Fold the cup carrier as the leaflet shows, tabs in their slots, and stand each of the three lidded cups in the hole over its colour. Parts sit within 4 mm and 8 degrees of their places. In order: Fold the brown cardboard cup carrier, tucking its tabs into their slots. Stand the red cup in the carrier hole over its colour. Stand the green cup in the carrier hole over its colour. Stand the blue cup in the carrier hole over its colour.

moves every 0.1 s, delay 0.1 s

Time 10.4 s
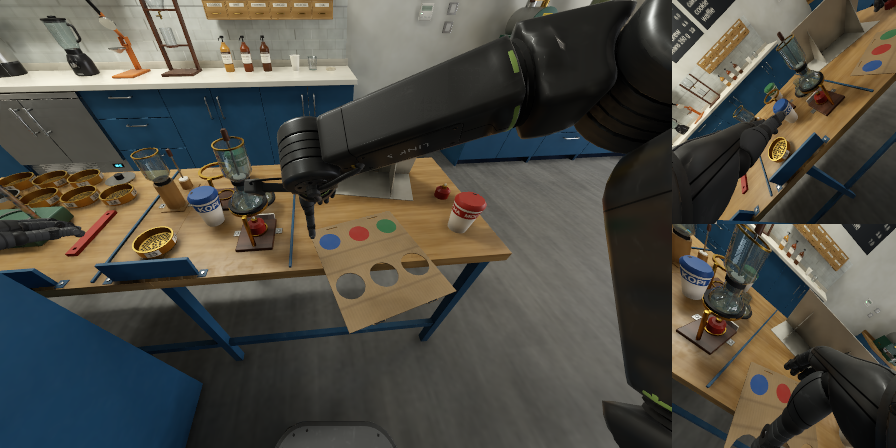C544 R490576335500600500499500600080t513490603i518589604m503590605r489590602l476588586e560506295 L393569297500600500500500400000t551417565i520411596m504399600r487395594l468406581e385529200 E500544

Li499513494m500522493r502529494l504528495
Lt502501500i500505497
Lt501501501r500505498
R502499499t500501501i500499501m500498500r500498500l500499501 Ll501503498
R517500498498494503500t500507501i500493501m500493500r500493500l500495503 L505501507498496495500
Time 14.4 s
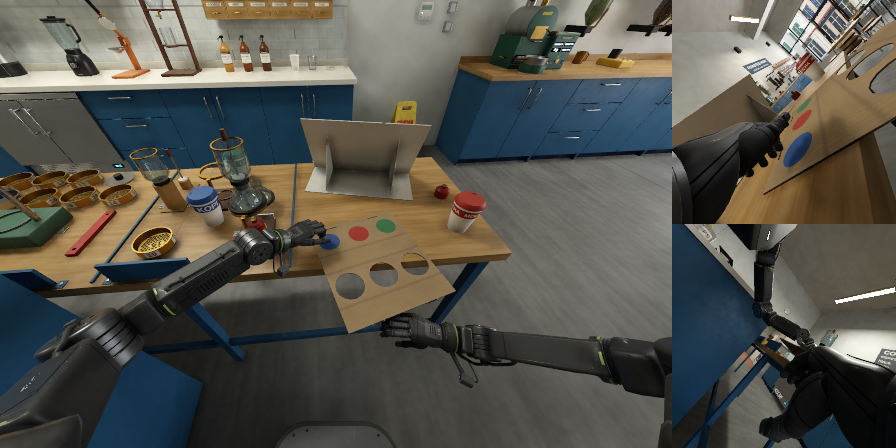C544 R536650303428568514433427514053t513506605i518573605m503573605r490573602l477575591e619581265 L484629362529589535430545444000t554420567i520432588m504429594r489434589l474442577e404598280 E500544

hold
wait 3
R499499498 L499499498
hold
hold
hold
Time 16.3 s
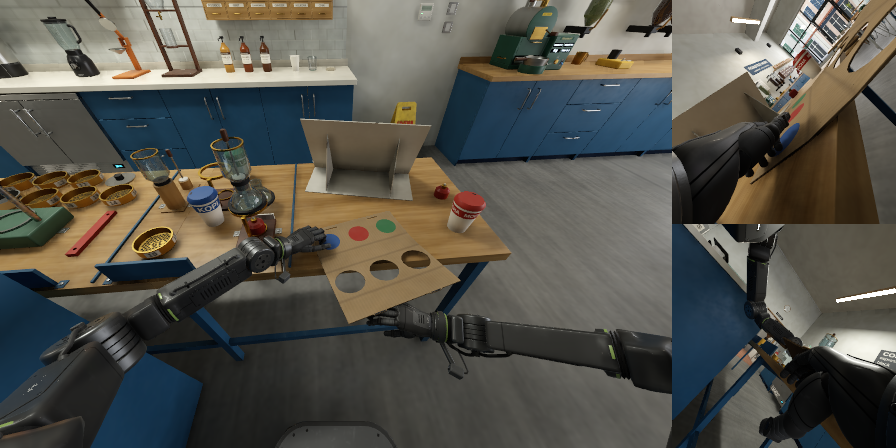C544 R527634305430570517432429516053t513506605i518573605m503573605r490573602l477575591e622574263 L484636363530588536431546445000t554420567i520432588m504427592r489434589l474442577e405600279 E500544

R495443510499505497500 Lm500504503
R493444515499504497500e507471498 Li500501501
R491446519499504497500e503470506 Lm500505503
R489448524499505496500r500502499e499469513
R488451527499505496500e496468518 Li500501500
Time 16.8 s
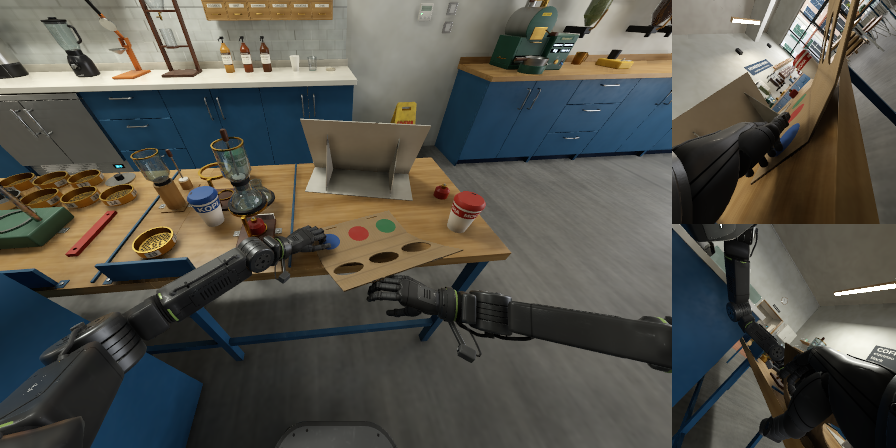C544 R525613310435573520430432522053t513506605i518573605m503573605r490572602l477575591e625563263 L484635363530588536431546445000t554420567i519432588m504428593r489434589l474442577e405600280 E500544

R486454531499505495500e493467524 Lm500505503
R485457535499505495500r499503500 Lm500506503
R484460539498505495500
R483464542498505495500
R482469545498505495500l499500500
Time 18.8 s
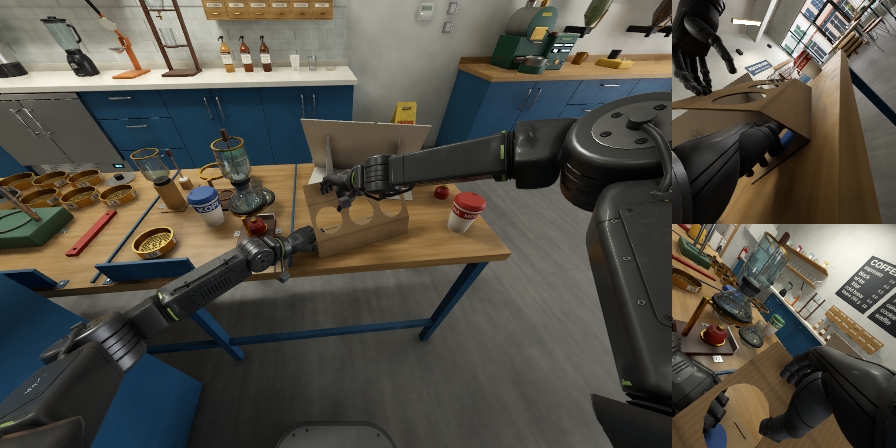C544 R496596373485597521444474579053t513506605i518573605m503572605r490573602l477575592e570530306 L484635363531588536431547445000t552419568i519433588m505428593r489434589l474442577e406600279 E500544

R484539521487521493500e459542517 Lt506502498
R487544518486517493500e461547514 Lm499510502
R491546513485511493500e463544510 Lt507503499
R494544507485506494500i500502500m500502501 Lt507503499
R498537501486502495500
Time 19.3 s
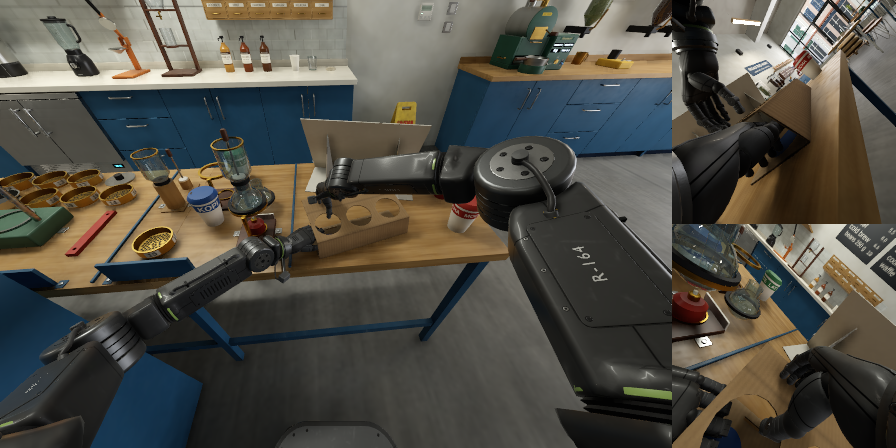C544 R492611381498600505464495593052t513506605i518571605m503571605r490574603l477575591e555546312 L484635362531588536431547445000t553419567i519432588m504428593r489434589l474442577e406599279 E500544

R501531495487501495500i500502500m500504501
R502525492489500496500 L500505500t501501500i500502500m500512503
R503520492491500497500 Lt498499501
R503513494i500499500 Lt497499501i500503500
R503508496i500498500m500496501 Lt497499501i500502501
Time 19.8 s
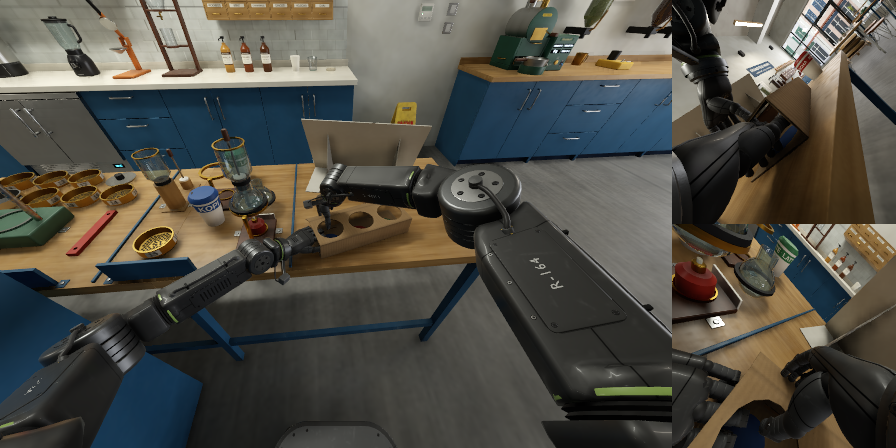C544 R492620379503600491465510593057t513506605i518574605m503578605r490574603l477575591e551552312 L484636362531587537431548445000t556420567i519432588m503428592r489434589l474442577e406600279 E500544

Rm500495501r500499499 Lm501511504
Rm500494501
Rm500493500
Rm500493500 Lm501509504
Rm501492500
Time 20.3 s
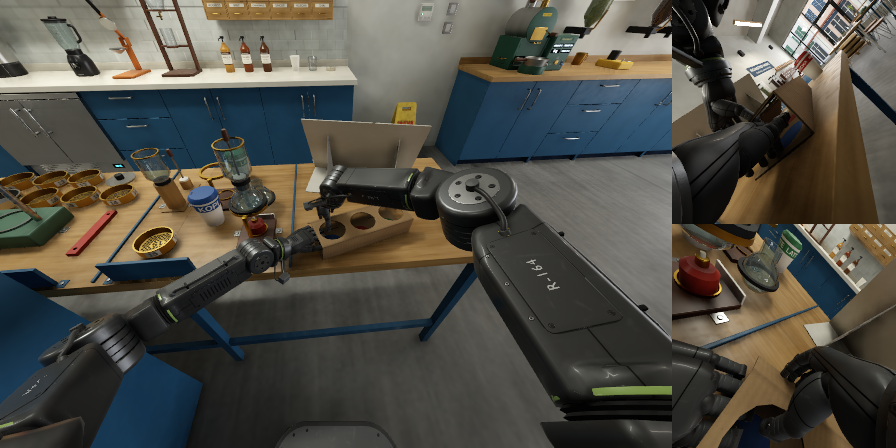C544 R492621379504599490465511593056t513506605i517573605m503577606r490573602l477575591e551552312 L484635363531587537431548445000t554420567i519433589m503430592r489434589l474442577e406600279 E500544

Ri500499501m501492500
Rm501491499 Li500499500m501508504
Rm500491499
Rm500490499
Rm500490499 Lm500507504
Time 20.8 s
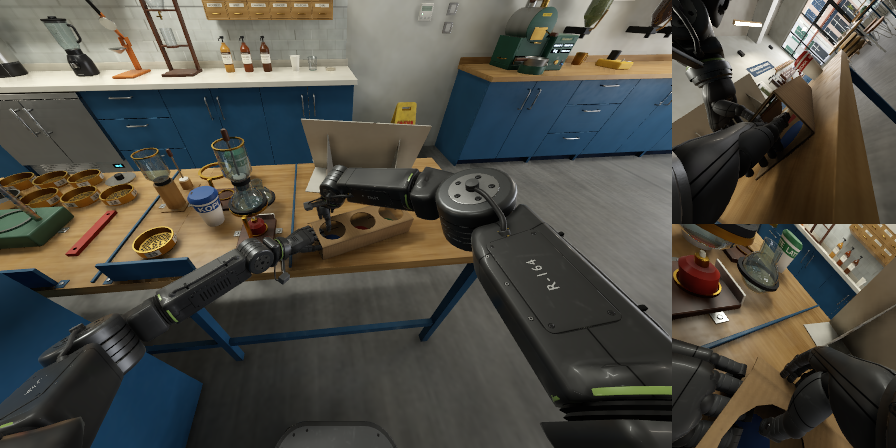C544 R492621379504599490465511593054t513506605i518572606m504575606r490573602l477575591e551552312 L484635363531587538431548445000t554420567i519433589m504430593r489434589l474442577e406600279 E500544

Rt501512500
Rt502520501m500491499
Rt502519500 Lm501506505
Rt502514500
Rt502515498
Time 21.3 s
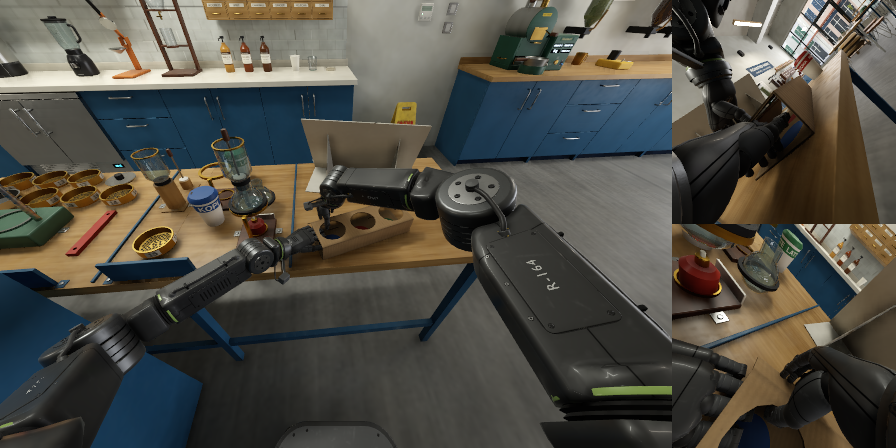C544 R492622379504599489465511593039t514521606i517572606m503575606r490573602l477575591e551552312 L484635363531587538431548445000t554420567i519432589m504430593r489434589l474442577e406600279 E500544

Rt502520495 Lm501505505
Ri500498500
hold
Rt503513497i500496500m500490499 Lm500504505
Ri500495500
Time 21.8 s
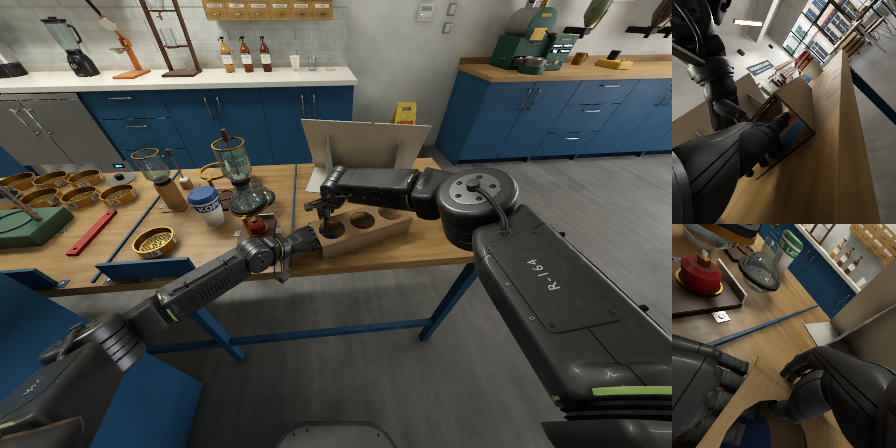C544 R492622379504599490465511593033t514528604i518573606m504575606r490573602l477575591e551552312 L484635363531588537431547445000t554420567i519432589m504430593r489434589l474442577e406600279 E500544

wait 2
Ri500495500m500494500r500493501l499498500 Lm501503505
Ri500488500m500490500r499491501l498495501
Rr499491500l498494501
Rr499489499l499493501 Lm501502505
Ri500493500r499488498
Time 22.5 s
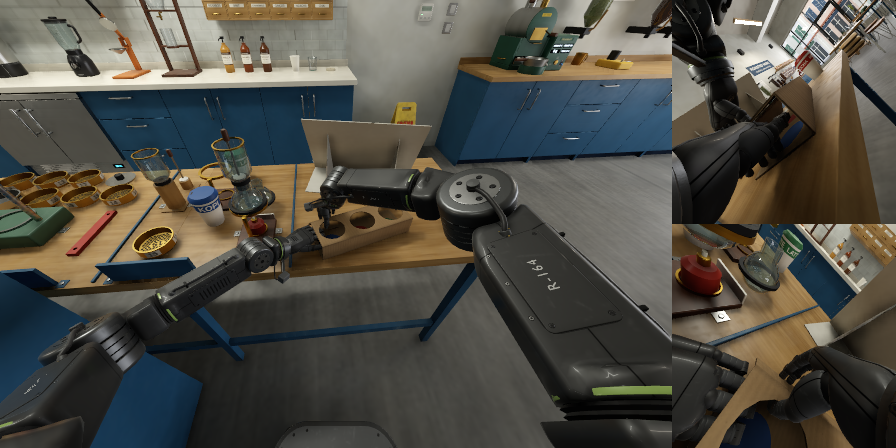C544 R492622379504599490465511593030t515527605i518569606m504571606r489568603l475568593e551552312 L484635363531588537431547445000t554420567i519432589m504430593r489434589l474442577e405600279 E500544

Rt503513497r500488498l501496500
Ri500496500r500488498l501497500
Lm500501505
hold
hold
Ri500494499m500494499r502495500l501499499
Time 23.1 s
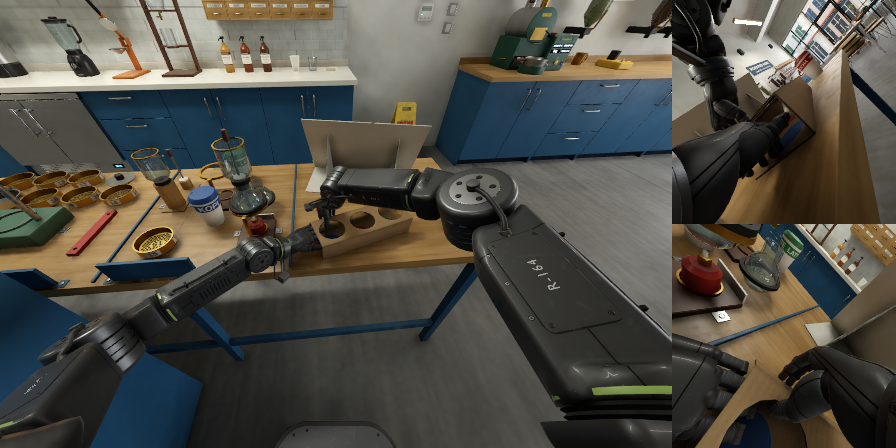C544 R492622379504599490464511593029t515527605i518568606m504569606r488566602l476564593e551553312 L484635363531588537431547445000t554420567i519432589m504430593r489434589l474442577e406600279 E500544

Ri500489500m500491500r503491499
Rl500499499 Lm500500505
Ri500491500
Ri500493499r501493499
hold
Ri499494499
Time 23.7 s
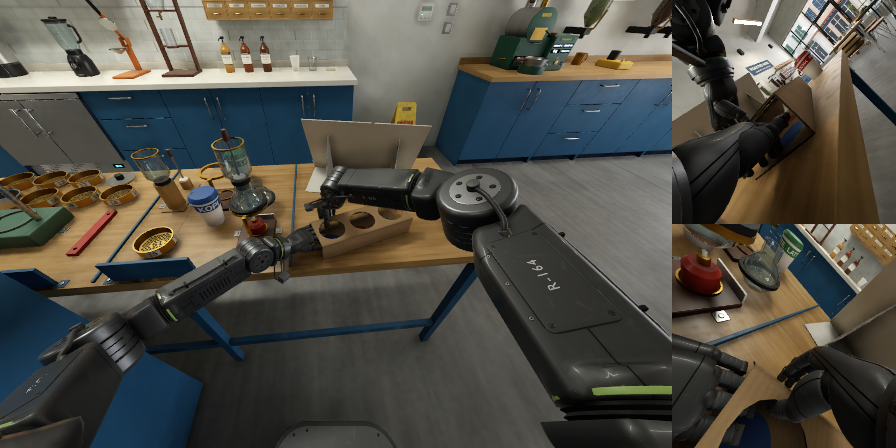C544 R492622379504599489465511593026t515527605i519564607m504566607r490563603l477562592e551553312 L484635363531588537431547445000t554420567i519432589m504430593r489434589l474442577e405600279 E500544

hold
Lm501499505
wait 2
Ri500489499m500489498r499492499l500498500
Ri500490499r499491499
hold
Ri500493499m500493499r500494499 Lm500499505
Rt503514496m500494499
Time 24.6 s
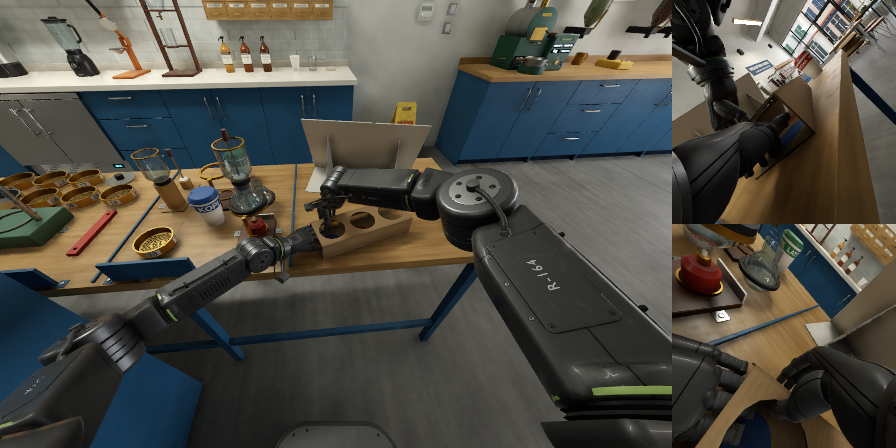C544 R492622379504599489465511593023t515527605i518561607m503563607r489560603l477560592e551553312 L484635363531588537431547445000t554420567i519432589m504429593r489434589l474442577e405600279 E500544

hold
hold
Lm500498505
hold
hold
Ri499490499m500490498r501492499l500497500
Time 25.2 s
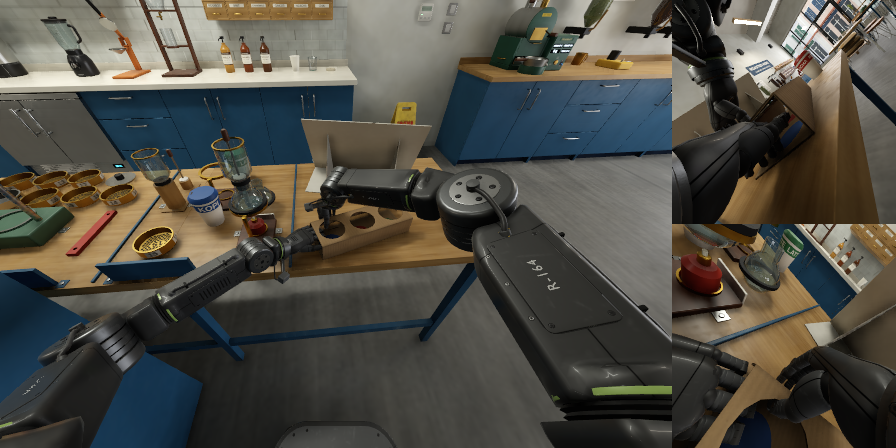C544 R492622379504599489465511593021t515528605i518561607m503563607r489560603l477560592e551553312 L484635363531588537431547445000t554420567i519432589m504429593r489434589l474442577e405600279 E500544

Ri499491499
hold
Ri500493499m500493499
hold
hold
hold
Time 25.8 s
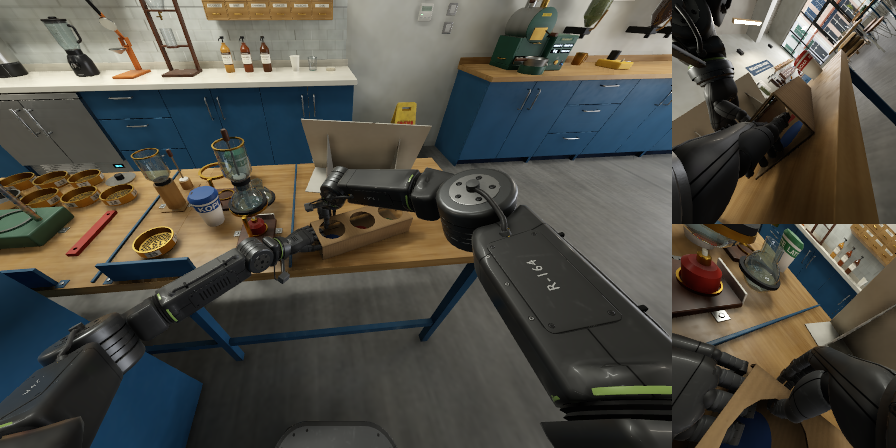C544 R492622379504599489465511593019t515528605i518560607m503561608r489559603l477558592e551553312 L484635363531588537431547445000t554420567i519432589m504429593r489434589l474442577e405600279 E500544

Lm501498505
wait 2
Rt498510496i499486496m500491496r500495498l500494500
Rt500521491i499480494m500487495r500494498l500491500
Rt502530485i498475491m501485494r500493498
Rt504528486i498478492 Lm500499505
Rt504522490m501491497r501495499l501497499 Lm500500504
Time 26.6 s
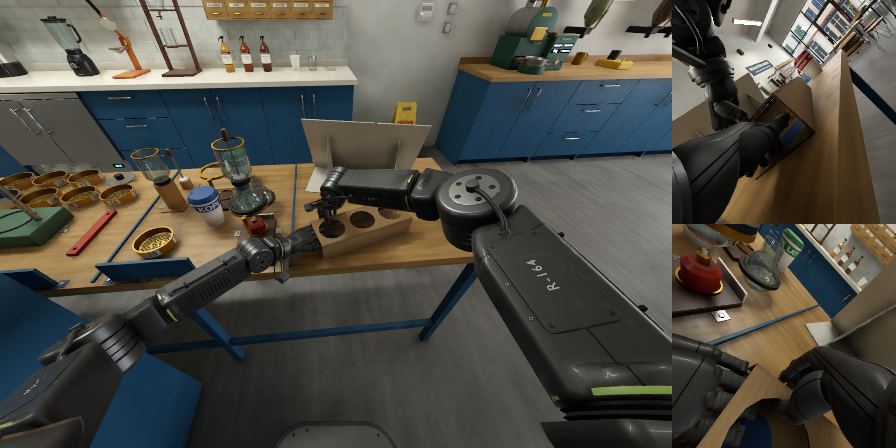C544 R492622378504599489465511593001t513538600i517552605m503553605r489554602l476551592e551553312 L484635362531588537431547445000t554420567i519432589m504426594r489434589l474442577e406600279 E500544

Rt503515493r501495499l501495499 Lm500501504
Rm500495498 Lm500502503
Rt504516492i501485494r500496499l501496499 Lm500503503
Rl501496499
Lm500504503
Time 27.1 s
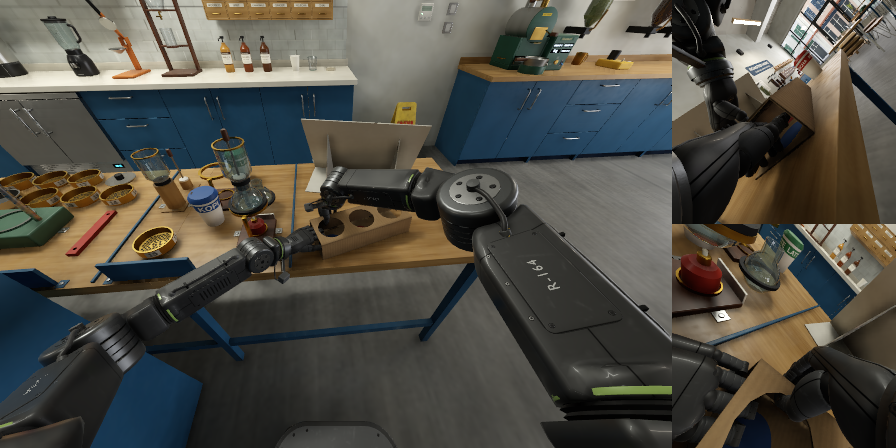C544 R492622379504599490464511593000t514538601i517550605m504551604r490551602l477550592e551553312 L484635362530588537431547445000t554420567i519432589m504427594r489434589l474442577e406600279 E500544

Lm500504502
R501499499 L502507499499501500500m500505502
R501499497499500500500 L502507500500501498500
R501499497500500500500 L502507499502500496500
R502500496t504515493m500497499r500496499l500495499 L502506499503500495500m501505502
L501506499503500496500m501505502
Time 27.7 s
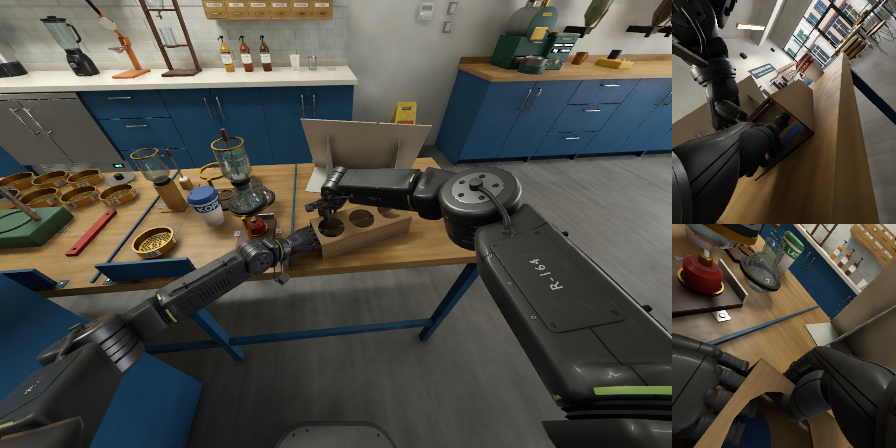C544 R492622378504599490464510593000t514539601i517550605m504551604r490551602l476549592e552552312 L484636362535585539433552447000t554420567i519432589m504428594r489434589l474442577e405600278 E500544

Lm501505502
Rl500497499
Lm501505501
Rr500496499 L501505499499500501500
hold
Lm500506501
hold
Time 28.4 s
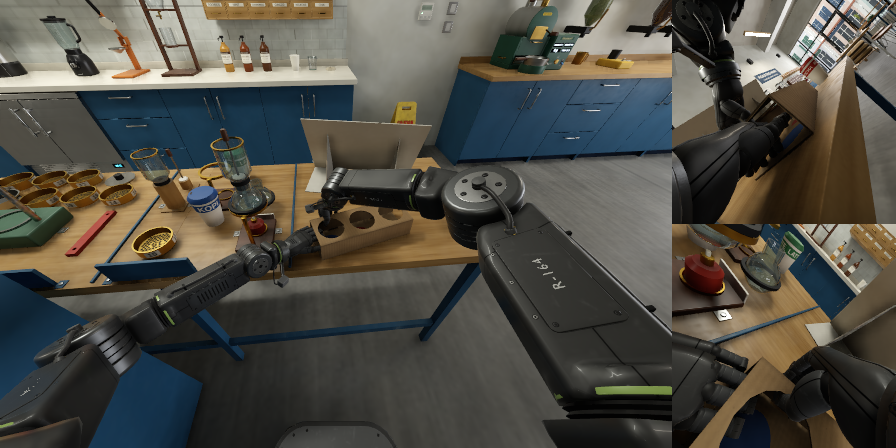C544 R492622377504599490464510593000t514539601i517550605m504551605r489550602l476548591e553552312 L484636363537583541435555448000t554420567i519432589m504428594r489434589l474442577e404600278 E500544

Rt504514493
Rm500498499r501496498 Lm500506500
Rt504515493i500485494m500497499l501495499
hold
R501499499 L501504499
Rr500497499
Rm500498500
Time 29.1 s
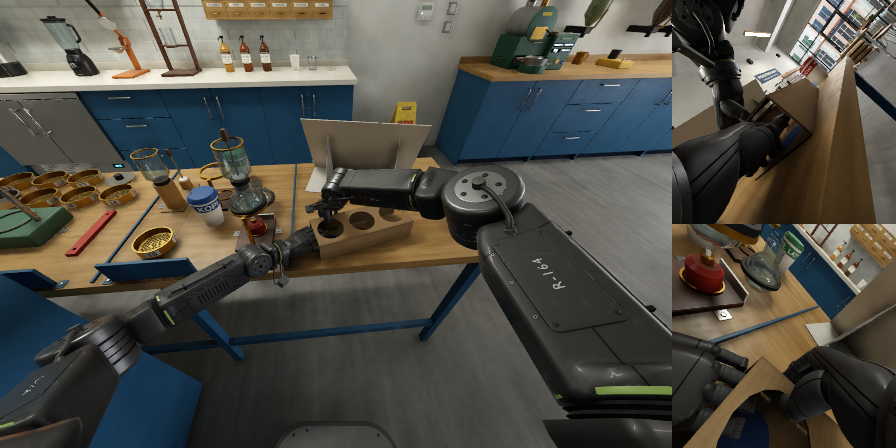C544 R492622377503599490464510593000t515538601i518549605m504550604r490549601l476547591e553551312 L484636363537583541434555448000t554420567i519432589m504429593r489434589l474442577e404600278 E500544

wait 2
R501500499
R501501499501501500500 Lm500505502
R501502499
R501502499
R501502498
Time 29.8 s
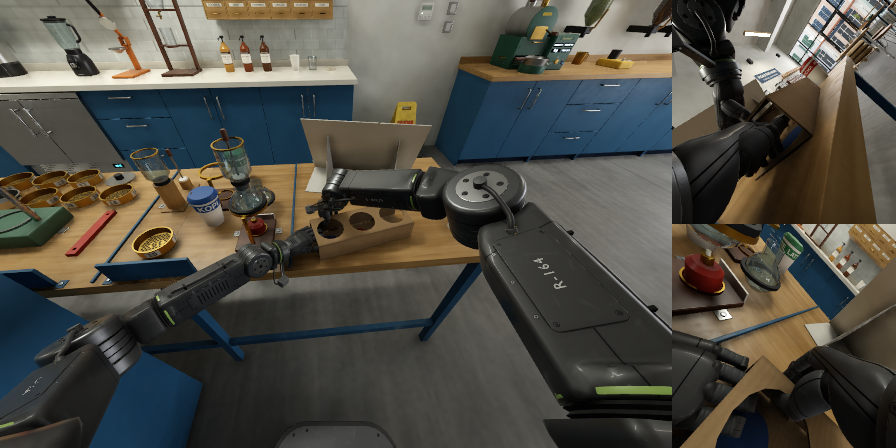C544 R493622377503600492464509593000t515538601i518549605m504550605r489549601l477547591e553551312 L484636363537583541434555448000t554420567i519432589m504430593r489434589l474442577e405600278 E500544

R501502498l501496498
R501503498 Lm500504502
R501504499
R501506499
R501507500
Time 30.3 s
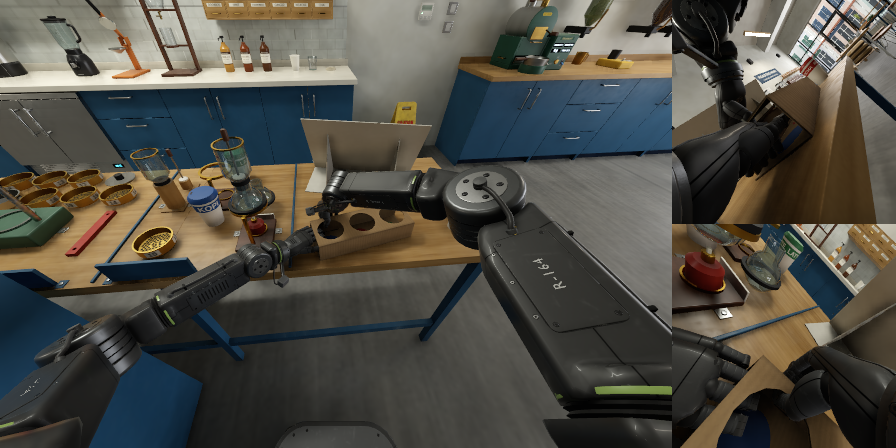C544 R493623377503600492464509593000t515538601i518549605m504550605r489549601l477546591e553552312 L484636363537583541434555448000t554420567i519432589m504430593r489434589l474442577e405600278 E500544

hold
Lm500504501
Rt502515494m499499500l501496499
Lm501503501
hold
Rt502517492i499486494l500496499
R501504499
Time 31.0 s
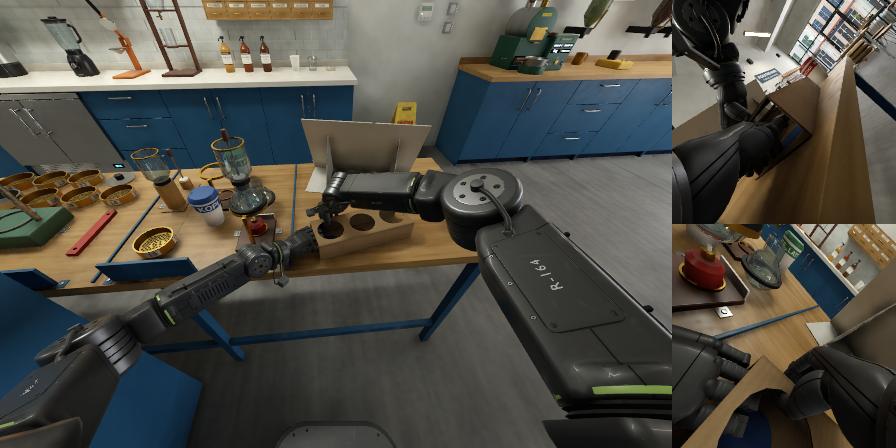C544 R493624378503600492464509593000t515537602i519548605m503549605r489548601l476545591e553553312 L484636363537583541434555448000t554420567i519432589m504429593r489434589l474442577e405600278 E500544

R501503499i498486495l501496499 L502502499
R501501498500500500500i498487495 L501499499
L496497497
Ri499486494 L489496495
L473493489
Rm501494496r500499500 L460491485
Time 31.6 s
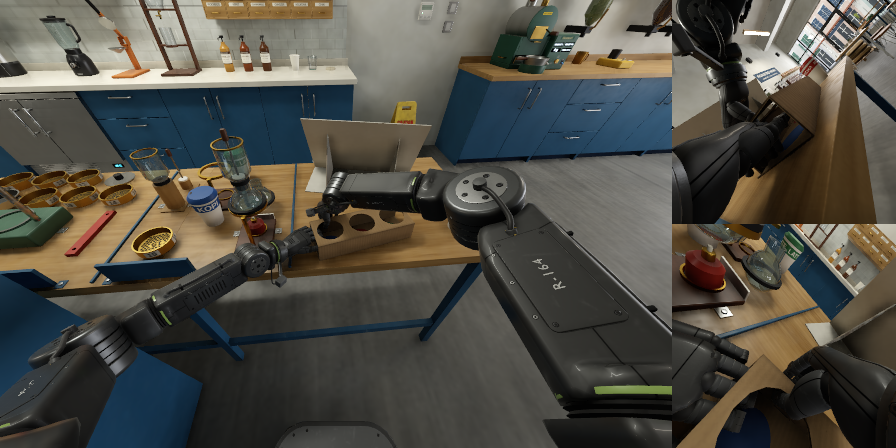C544 R493624377503600492464508593000t516537602i519548605m503549605r490548601l477545591e553552312 L481635361536584541434554448000t554420567i519432589m505431595r489434589l474442577e401598276 E500544

L465492487m499500499
L478495491m499498499
Lm500497499
hold
hold
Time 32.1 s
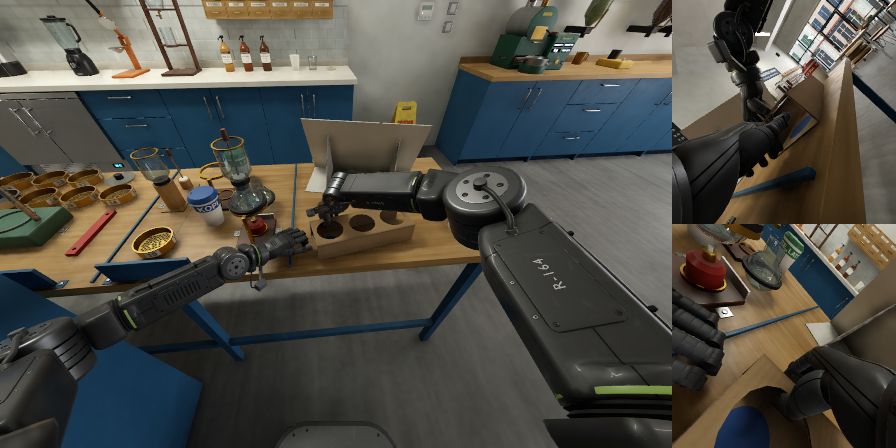C544 R493624377503600492464508593000t516537602i519548605m503547603r489547601l477544591e553552312 L472633358536584540434554448000t554420567i519432589m504430593r489434589l474442577e394592273 E500544

hold
hold
Rm500496499r500498500l500496499
L503499499
hold
Rt501518492r501497499l501498499
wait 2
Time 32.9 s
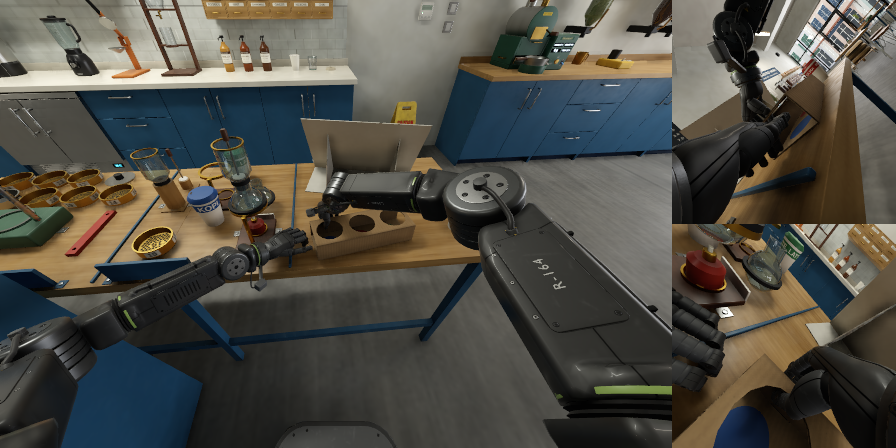C544 R493624377503600492464508593000t516537603i519548605m503547604r490546601l477543591e553552312 L472633358536584540434554448000t554420567i519432589m504429593r489434589l474442577e394592273 E500544

R502502499t500514494i498490496m500497498r500498499l500498499
Rt500505498i499496499m500499499r500499500l500499500
Rt500499500i500501500m500501500r500501500l500501500
Rt500499500i501501500m500501500
Rt500498500i501502500m500502500r500502500l500502500
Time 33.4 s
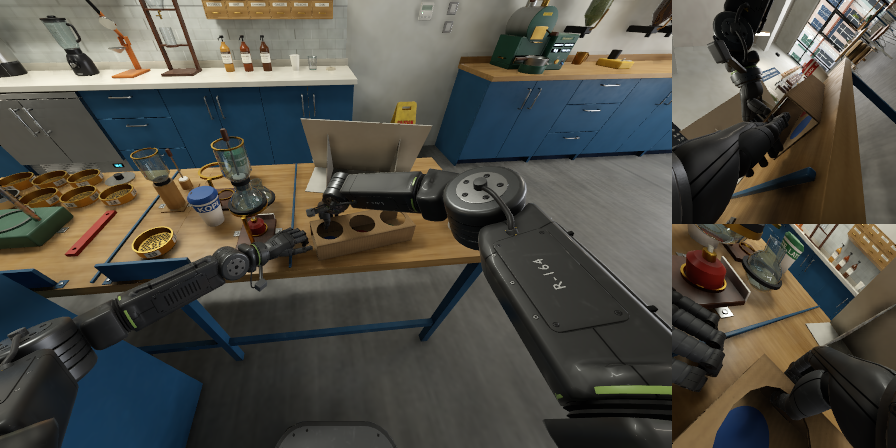C544 R493624377503600492464509593001t516535603i518549605m503548604r490547601l477544591e554552312 L472633358536584540434554448000t554420567i519432589m504429593r489434589l474442577e394592273 E500544

R501500499500501500500t500498500i501502500m500503500r500503500l499503500 L502499499
Rt499493500i500506499m500506500r500507500l500505500
R501495498500500500500t498486501i499511500m500512501r500511501l499513501 L501496498
R501477499t498482501i499514500m500513501r500514501l499517501 L495480497500498500500
R503456499m500510501r500512501l499513501 L488466496500495501500
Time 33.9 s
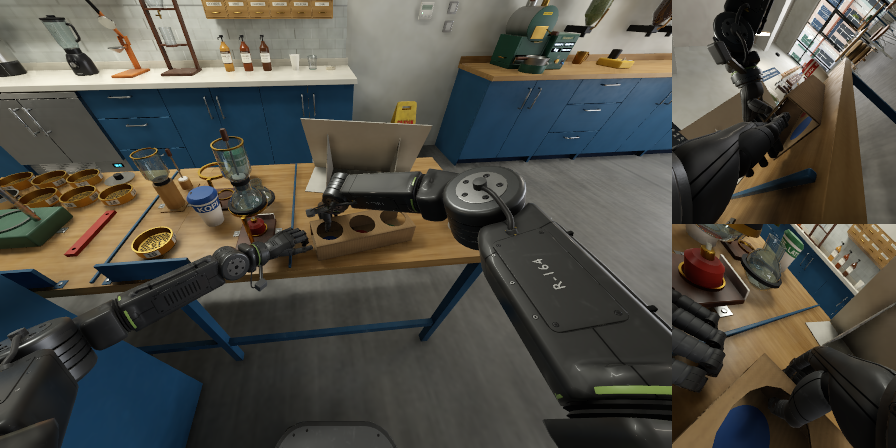C544 R493623376503600492464509593025t514522604i518560605m503560605r490558602l476557592e554551311 L472632358536584540434554447000t554420567i519432589m504429593r489434589l474442577e394592272 E500544

R511443500500501500500t499491500l500510500 L483472501500488502500
R523443499500503500500t499496500m501502500l501506499 L480490508500482504500
R541455500501505500500 L479509515499477505500
R556468501501506500500m500501500 L479518519499476505500
R567479502501507501500e549483488 L484517515500481503500
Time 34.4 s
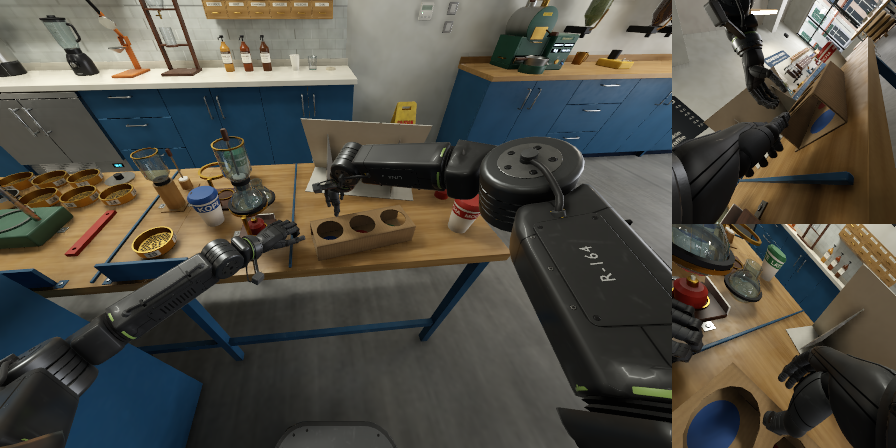C544 R503604377503600493468508594039t513514604i518565605m504565605r490565602l477568591e565539309 L464628361523586546445550434000t554420567i519432589m504429593r489434589l474442577e397600266 E500544

R572485501501508501500 L491511508500488502500
R573487501501508500500
R573488501501509500500 L499501500
R572489501501509500500
R573489502502509500500
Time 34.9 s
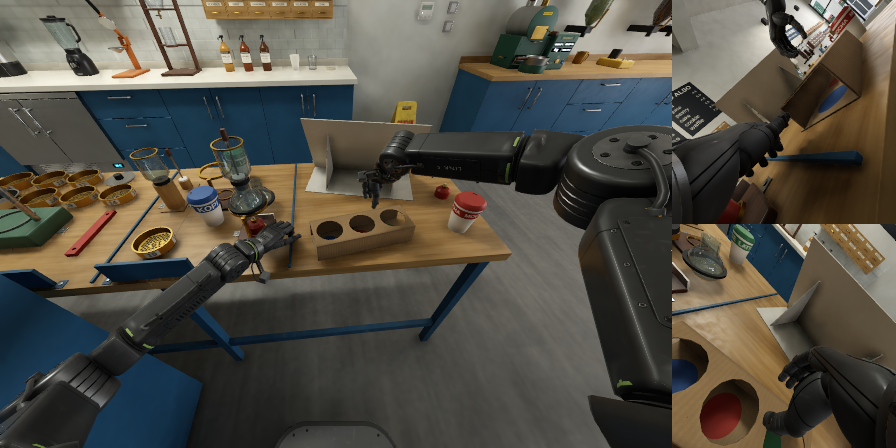C544 R531598379501600494479506598039t513514604i518565605m503565605r490565602l477568591e584535303 L461631364517586548451549428000t554420567i519432589m504429593r489434589l474442577e400605264 E500544

R573489502502508500500
R573489502502508500500e535499479
R572488501501508500500
R572488501501509500500
R572489501501509500500
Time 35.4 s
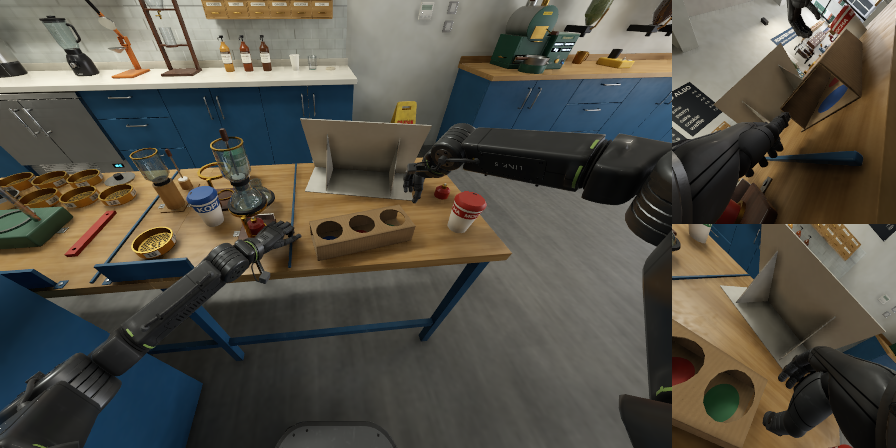C544 R559594380500600496490504599039t513514604i518565605m503565605r490565602l477568591e599535294 L461631364517586548451549428000t554420567i519432589m504429593r489434589l474442577e400605264 E500544

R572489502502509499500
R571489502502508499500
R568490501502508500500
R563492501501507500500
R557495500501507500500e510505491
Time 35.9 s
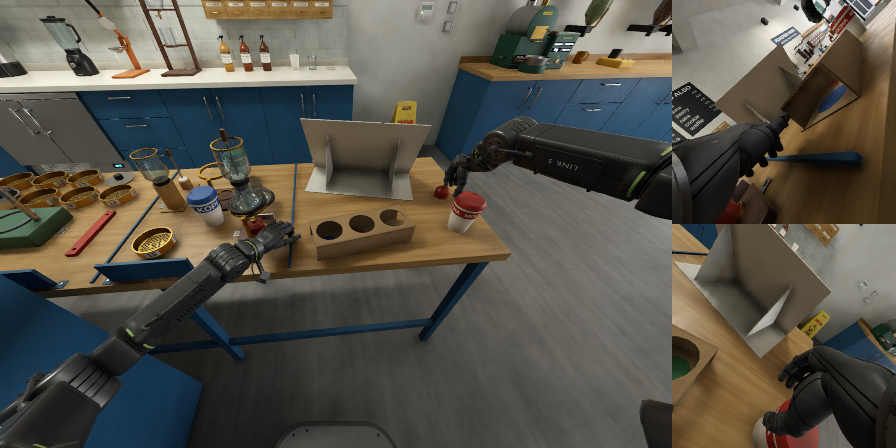C544 R587590381500600498501502600039t513514604i518565605m503565605r490565602l477568591e608538287 L461631364517586548451549428000t554420567i519432589m504429593r489434589l474442577e400605265 E500544

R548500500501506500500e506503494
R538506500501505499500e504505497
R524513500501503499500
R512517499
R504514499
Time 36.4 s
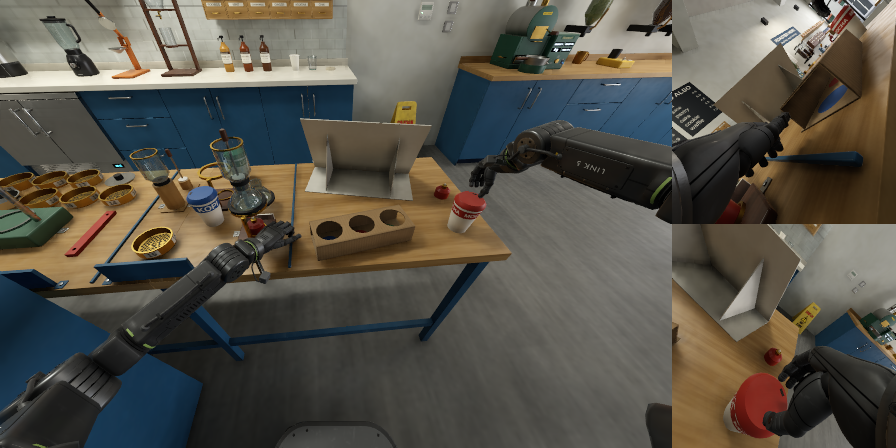C544 R601594382500600499507501600039t513514604i518565605m503565605r490565602l477568591e610540285 L461631364517586548451549428000t554420567i519432589m504429593r489434589l474442577e400605265 E500544

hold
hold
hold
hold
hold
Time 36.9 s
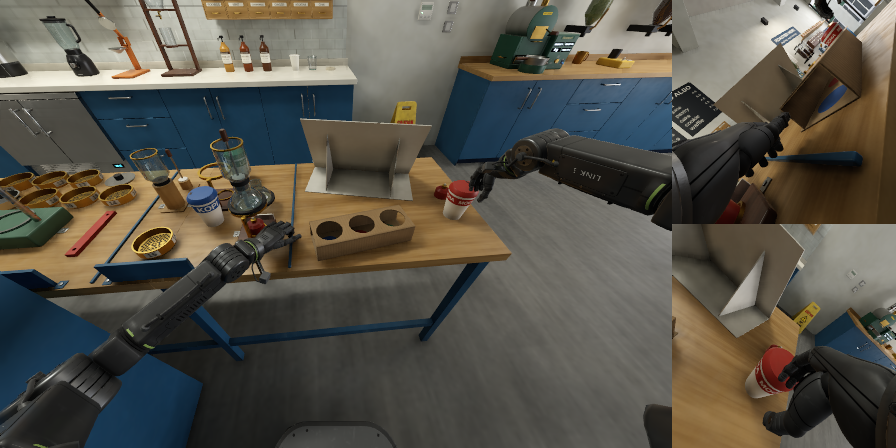C544 R601596382500600500507500600039t513514604i518565605m503565605r490565602l477568591e610541285 L461631364517586548451549428000t554420567i519432589m504429593r489434589l474442577e400605264 E500544

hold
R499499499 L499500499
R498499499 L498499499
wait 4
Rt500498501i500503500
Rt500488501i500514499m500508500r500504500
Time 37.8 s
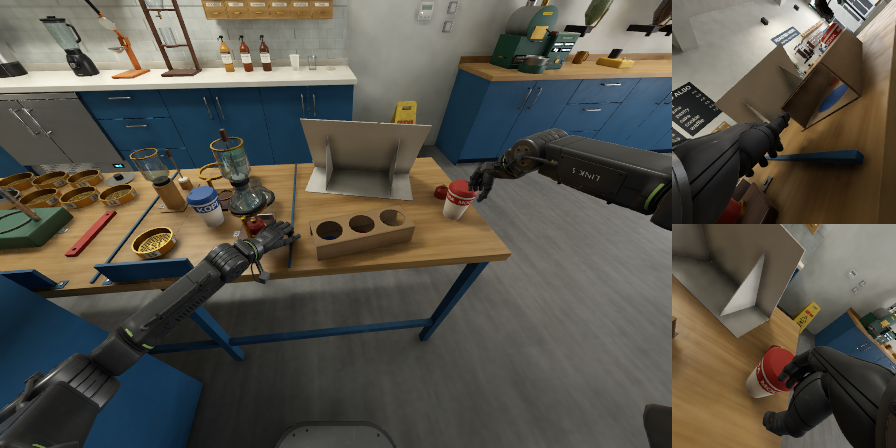C544 R601596382500600499507501600040t513513604i518566605m503565605r490565602l477568591e610541285 L461631364517586548451549428000t554420567i519432589m504429593r489434589l474442577e399605264 E500544

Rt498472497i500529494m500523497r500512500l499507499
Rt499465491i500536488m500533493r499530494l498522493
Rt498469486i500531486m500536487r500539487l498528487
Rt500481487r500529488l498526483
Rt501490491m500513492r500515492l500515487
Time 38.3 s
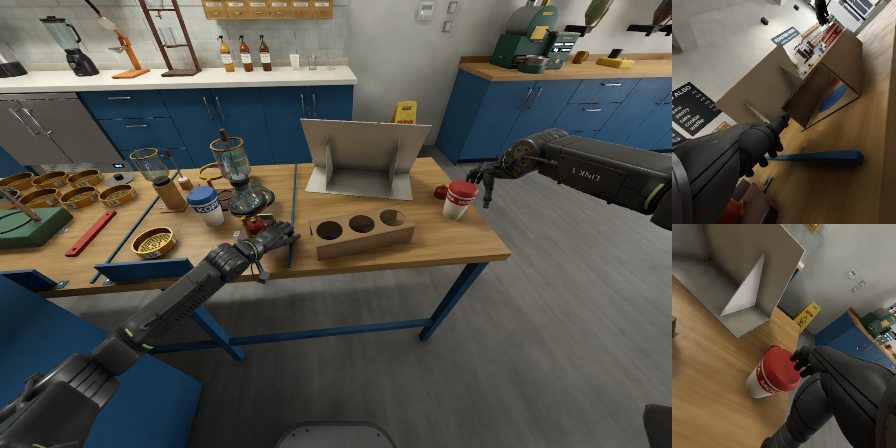C544 R601596382500600499507501600080t511474594i518608592m503606595r490604593l474596580e610541285 L461631364517586548451549428000t554420567i519432589m504429593r489434589l474442577e399605264 E500544

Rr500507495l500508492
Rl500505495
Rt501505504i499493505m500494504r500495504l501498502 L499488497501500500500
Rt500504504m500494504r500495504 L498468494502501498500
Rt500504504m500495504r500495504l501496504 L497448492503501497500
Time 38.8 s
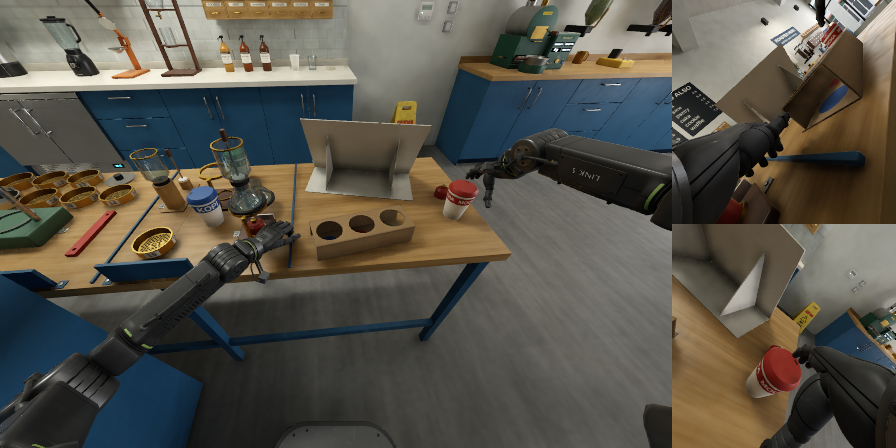C544 R601596382500600499507501600080t513472592i518605594m503606594r490606592l476600576e610541285 L460628363517586548451550429000t554420567i519432589m504429593r489434589l474443577e398604264 E500544

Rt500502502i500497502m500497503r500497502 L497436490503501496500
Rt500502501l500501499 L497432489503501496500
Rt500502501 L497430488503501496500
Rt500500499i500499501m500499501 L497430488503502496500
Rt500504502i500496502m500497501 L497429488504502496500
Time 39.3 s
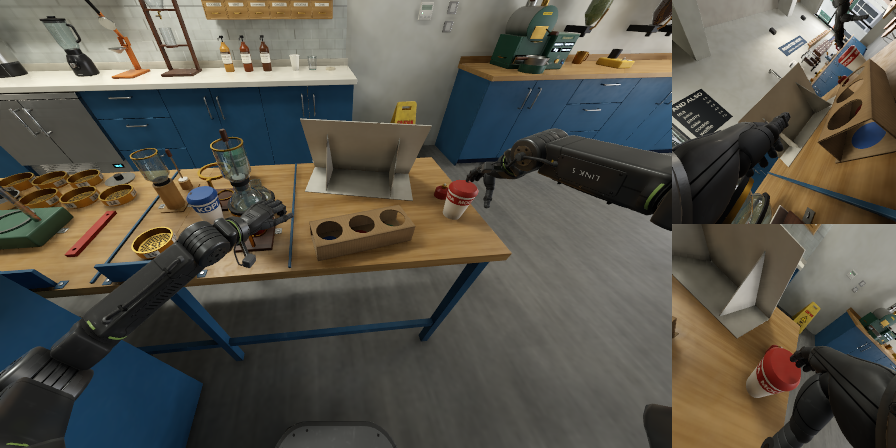C544 R601596382500600499507501600080t513475594i517602596m503603597r490603594l476599577e610541285 L460602360522583552453555431000t554420567i519432589m504429593r489434589l474442577e392596265 E500544

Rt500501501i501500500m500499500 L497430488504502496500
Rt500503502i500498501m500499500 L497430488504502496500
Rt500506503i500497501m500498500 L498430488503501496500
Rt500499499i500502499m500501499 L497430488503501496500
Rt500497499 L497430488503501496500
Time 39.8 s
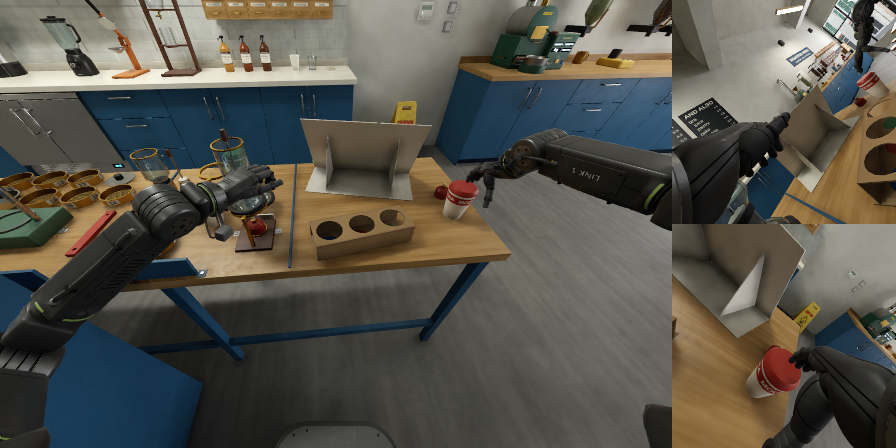C544 R601596382500600499507501600080t513480597i518599598m503601598r490603594l476599577e610541285 L459574356527579555455561435000t554420567i519432589m504429593r489434589l474442577e388586269 E500544

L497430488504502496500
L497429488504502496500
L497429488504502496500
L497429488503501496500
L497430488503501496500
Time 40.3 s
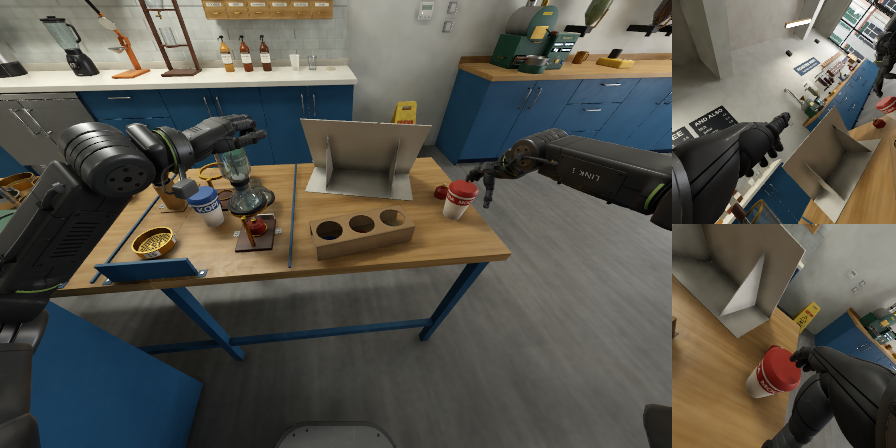C544 R601596382500600499507500600080t513476596i518602596m503603597r490603594l476599577e610541285 L458546351532575558457566439000t554420567i519432589m504429593r489434589l474442577e387575275 E500544

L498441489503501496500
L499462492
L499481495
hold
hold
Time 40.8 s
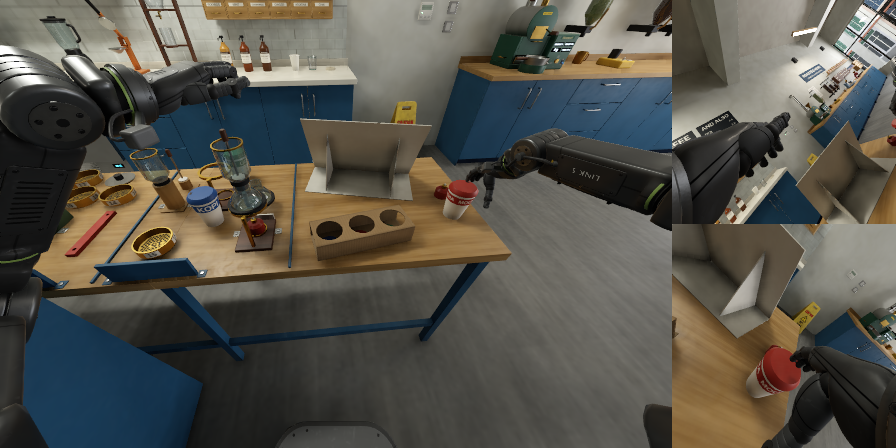C544 R601596382500600499507500600080t513476596i518602596m503603597r490603594l476599577e610541285 L457531349535572559458569441000t554420567i519432589m504429593r489434589l474442577e388569280 E500544

hold
hold
B502503497
B508510487
B516521474
B524531461
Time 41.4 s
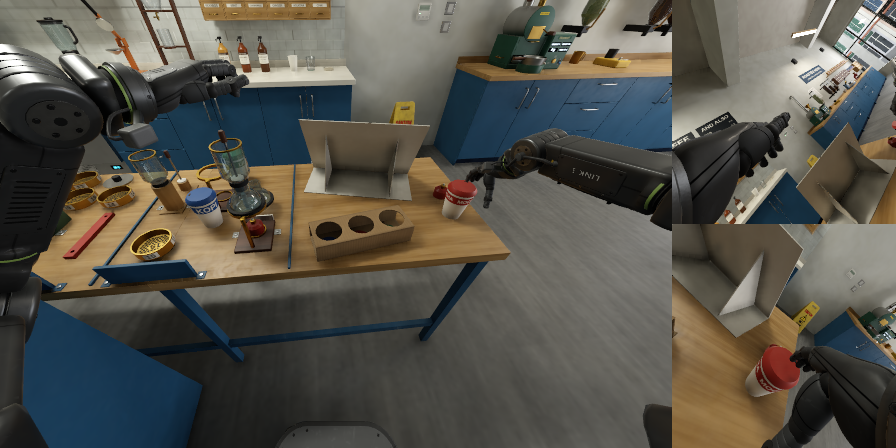C544 R601596382500600500507500600080t513476596i518602596m503603597r490603594l476599577e608541286 L457531349535572560458569441000t554420567i519432589m504429593r489434589l474442577e387569284 E500544

B531539451
B537544443
B540548439
B540548438
B538546441
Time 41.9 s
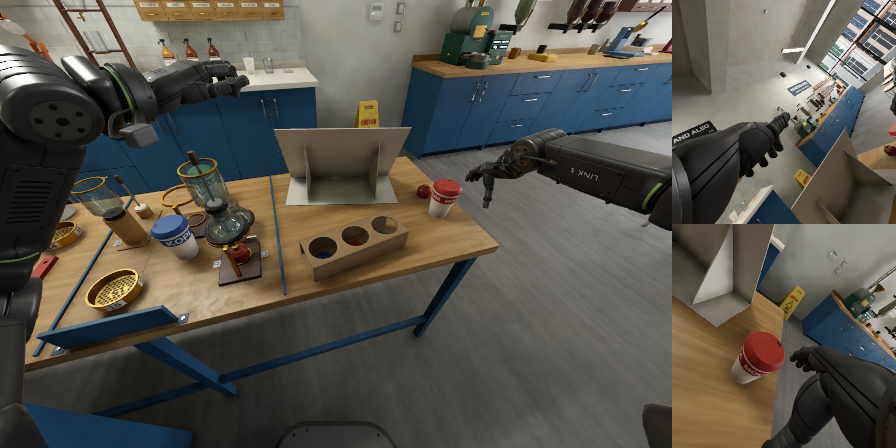C544 R601596382500600499507501600080t513476596i518602596m503603597r490603594l476599577e609541285 L457532349535572559458569441000t554420567i519432589m504429593r489434589l474442577e387569285 E500544

B534541447
B528534456
B520525467
B512515481
hold
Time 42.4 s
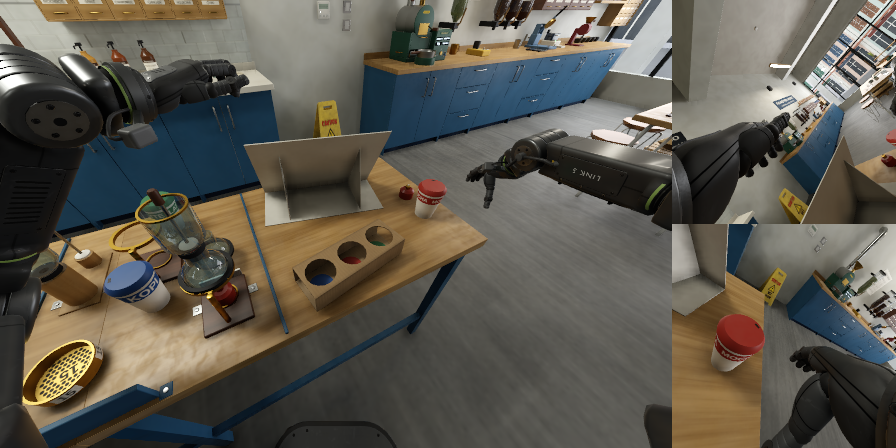C544 R601596381500600499507501600080t513476596i518602596m503603597r490603594l476599577e611541284 L458532349536572559459569441000t554420567i519432589m504429593r489434589l474442577e389569280 E500544

hold
hold
hold
hold
hold
